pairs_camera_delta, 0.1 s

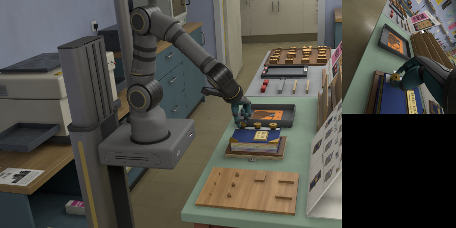R 235 30 1370, 10 94 34, 75 -29 59, 10, tips 13 24 104, 14 55 105, 5 37 53. Base. Camera 588, -10 -94 -34

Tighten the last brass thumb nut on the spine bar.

position x=-1 y=+0 z=+1 rotation rx=+3.7 ry=+34.7 rz=+12.3 grip=-10 thumb thumb_x=+2 thumb_y=+14 thumb_z=-4 index index_x=+1 index_y=-13 index_z=-4 middle middle_x=+0 middle_y=+0 middle_z=+0 | base forward=+0 left=+0 turn_left=+0.0
